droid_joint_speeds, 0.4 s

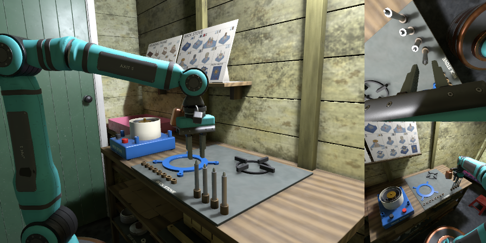R joints 39 -7 112 0 75 -109, 462 -328 153, 0 0 -100, -94 34 0, 29. Camera 25 -885 391, 56 81 -18, 82 -58 -4

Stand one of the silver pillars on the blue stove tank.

[0.00, 0.01, 0.05, 0.00, -0.06, 0.00, 0.73]
